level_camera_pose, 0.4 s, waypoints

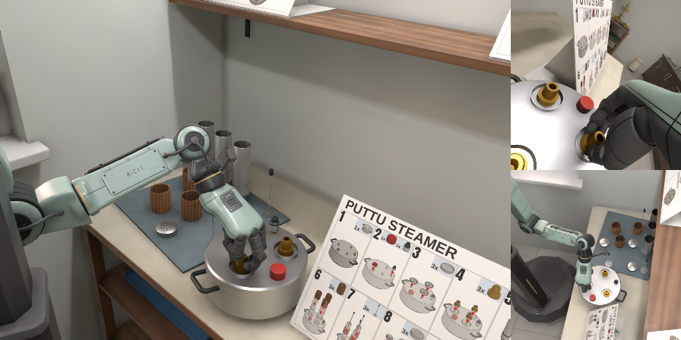R -5 619 726, 3 100 0, 73 -2 -69, 16, tips 11 39 148, 30 70 149, 10 78 149, -13 50 70. Base. Camera 752, 2 49 87, 100 -3 0
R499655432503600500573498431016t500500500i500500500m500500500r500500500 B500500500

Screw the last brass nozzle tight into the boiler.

R497658431500600499555499417001t510519495i499496498m498489498r500502497
